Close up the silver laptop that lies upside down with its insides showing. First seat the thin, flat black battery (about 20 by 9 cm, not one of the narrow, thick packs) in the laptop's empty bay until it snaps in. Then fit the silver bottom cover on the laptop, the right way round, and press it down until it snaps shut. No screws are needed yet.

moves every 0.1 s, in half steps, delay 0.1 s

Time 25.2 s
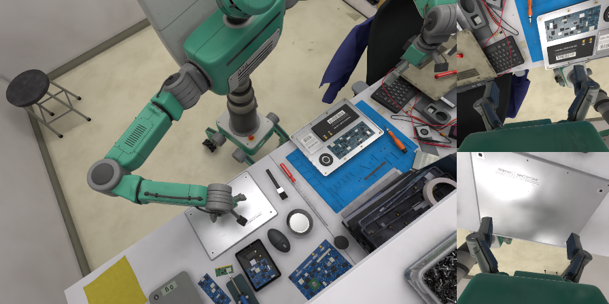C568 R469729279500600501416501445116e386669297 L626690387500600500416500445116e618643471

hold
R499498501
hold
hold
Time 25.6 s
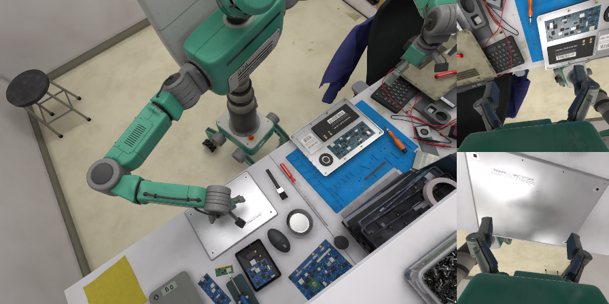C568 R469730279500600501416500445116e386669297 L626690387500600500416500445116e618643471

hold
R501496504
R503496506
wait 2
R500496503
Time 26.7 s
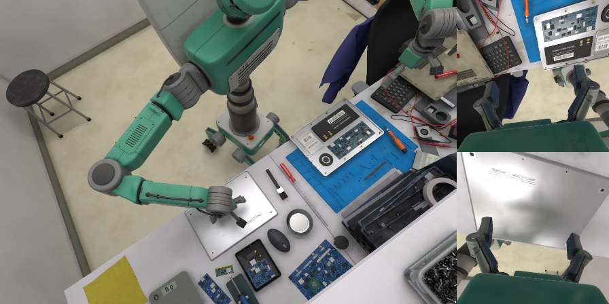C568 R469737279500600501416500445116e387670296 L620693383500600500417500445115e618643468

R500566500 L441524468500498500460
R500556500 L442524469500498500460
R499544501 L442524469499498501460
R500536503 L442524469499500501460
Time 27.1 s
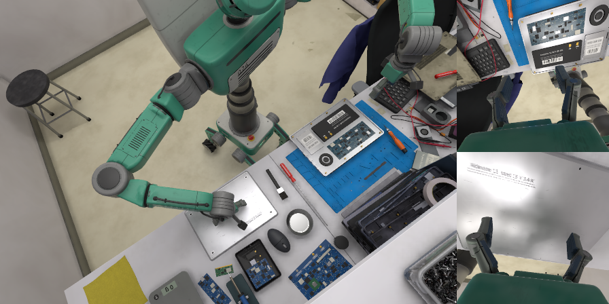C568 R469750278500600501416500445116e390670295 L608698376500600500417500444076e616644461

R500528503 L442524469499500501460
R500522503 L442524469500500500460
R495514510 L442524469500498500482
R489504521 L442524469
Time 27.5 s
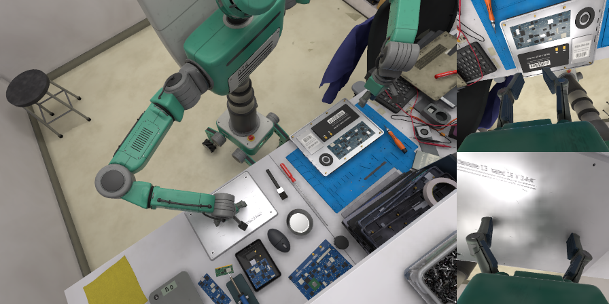C568 R469755279500600500417500445116e391670294 L596704369500600501417501444036e614644452

R480502532 L446524471
R476502536 L449520474
R476502539 L458514478
R474502540 L470510484
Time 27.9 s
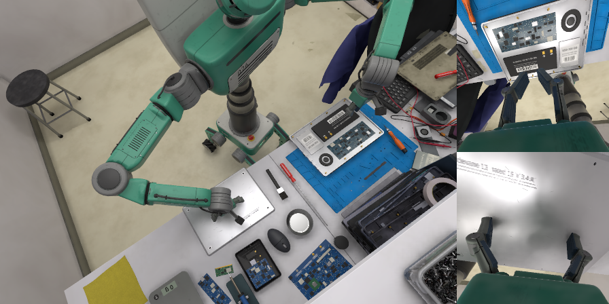C568 R465755285500600500417500445116e386672297 L585709363500600501418501443018e610646443

R477502537 L483506494
R480502532
R486492523
R491474514
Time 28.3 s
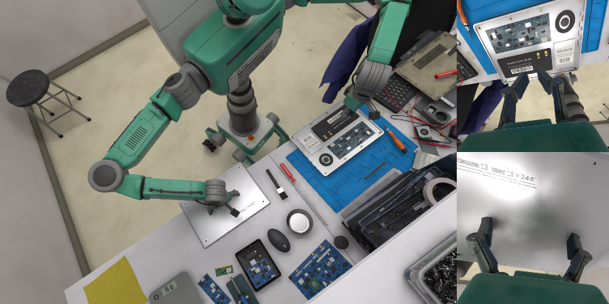C568 R462754291500600500417500445116e381675301 L583710361500600500418500443018e610646442

R495448507500500500460
R495428507500500500460
R495420510500500500460
R494422514
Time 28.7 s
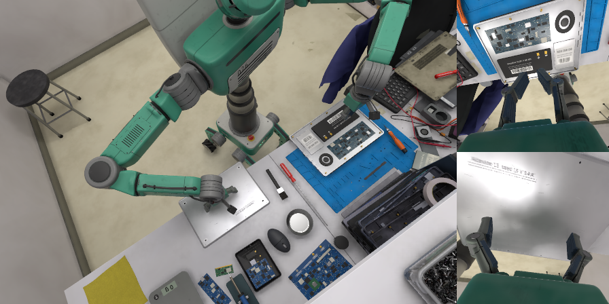C568 R460742292500600500416500445113e377677304 L583710361500600500418500443018e610646442

R494432514500500500460
R494444511500500500460
R495456510501500501463
R497470508
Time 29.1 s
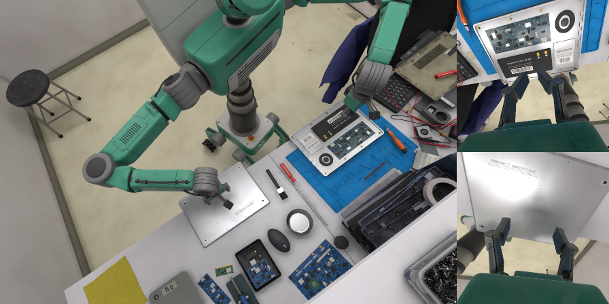C568 R459730294501600500416501445067e375678306 L583710361500600500418500443018e610646442

R500482506
hold
hold
hold
hold
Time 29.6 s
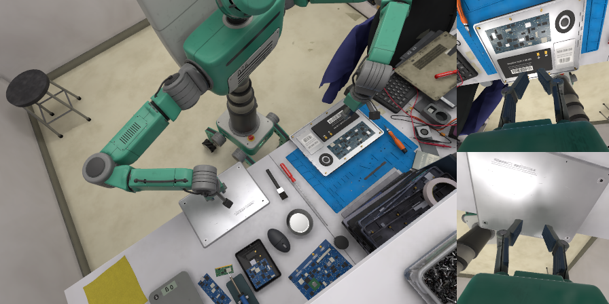C568 R459729294500600501416500445038e375677306 L583710361500600500418500443018e610646442

hold
hold
hold
L501498504
hold
L501498504
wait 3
R500496503499500499500
R506500503499500496500
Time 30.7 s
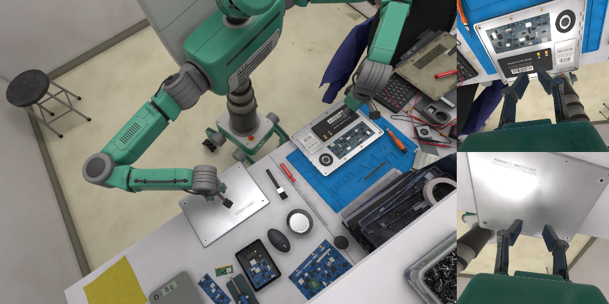C568 R459729294500600501416500445038e375678306 L583710362500600500418500443018e610646442

R511504503500500494500
R518510505502502490500
R524514505502502485500e496494501
R529516506501502480500e494490503
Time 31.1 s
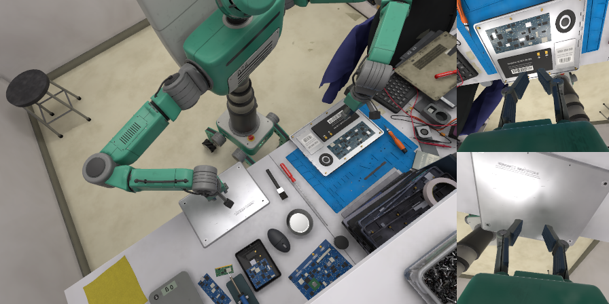C568 R462731295506600501416506446038e375677306 L583710362500600500418500443018e610646442

R535518506501504477500
R541518506503504473500
R545520505504506469500e491500505
R545518505504506466500e494494505
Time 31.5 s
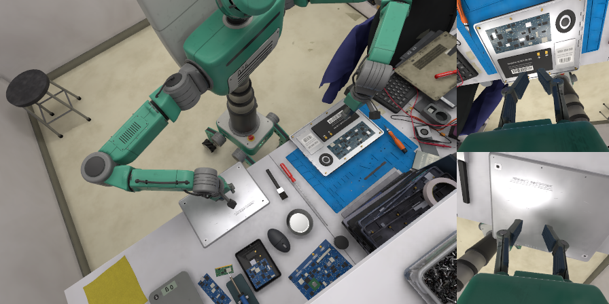C568 R470735295523597503417521448038e374677307 L583710362500600500418500443018e610646442

R546516506503506465500e490492507
R548512505500508462500e490492507
R547508503500508459500e493492507
R545502502502508458500e491490505
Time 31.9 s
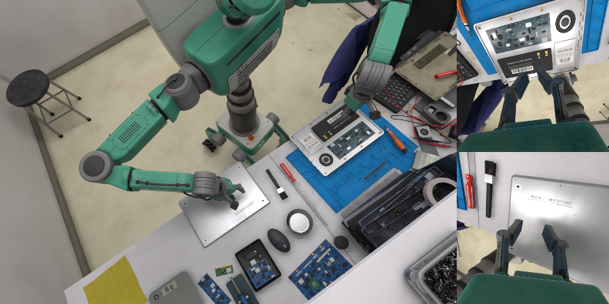C568 R480739296547588503423542453038e372675308 L583710362500600500418500443018e610646442

R541496500502508458500e493490504
R535492500502510458500e493490504
R530488500499510457500e496486504 Le499504496
R525482501499510457500e497484506
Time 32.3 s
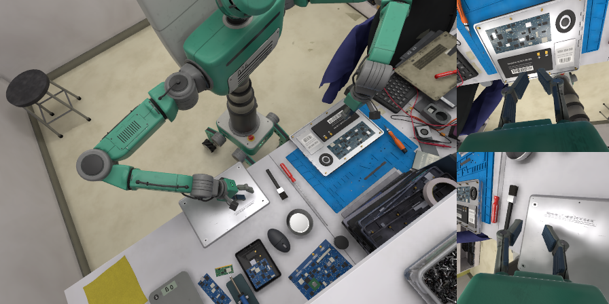C568 R488739296571571501436564458038e371672309 L583710362500600500418500443018e610646442

R521478502500508459500e500486503
R514472501500508459500e500484500 Le497500497
R507472502499510460500e503484497 Le497502497
R503470503499510463500e504486499
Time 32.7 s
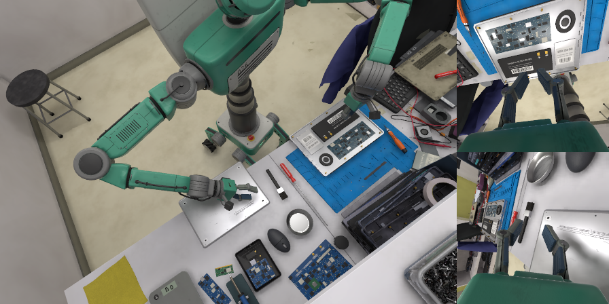C568 R492735295588547496455581462038e370669310 L583710362500600500418500443018e610646442

R501468504499506463500e504490496
R497468506499506466500e510490493
R494466505499506469500e507488493
R490470507500506473500e506490495
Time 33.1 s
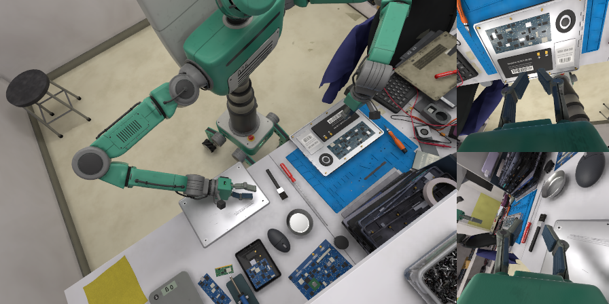C568 R491729295597524490474589463038e371665310 L583710362500600500418500443018e610646442

R488472505500504476500e504494496
R487476504500504479500e507492493
R490476504499502482500
R491482505499502484500
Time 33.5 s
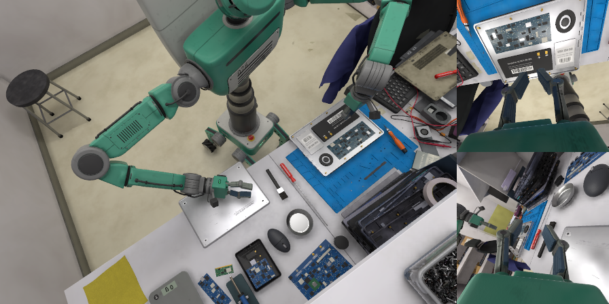C568 R489724296599508487488593464038e372663309 L583710362500600500418500443018e610646442

R493486504501502489500
R494490503499502493500
R497492503
hold
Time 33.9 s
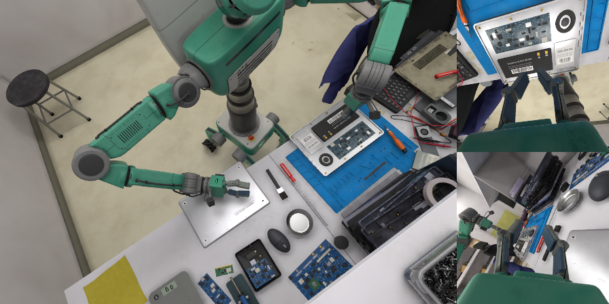C568 R488722296599501486494593464038e372663309 L583710362500600500418500443018e610646442

hold
hold
R472504514506504497500
R444512527510508496500e495474510
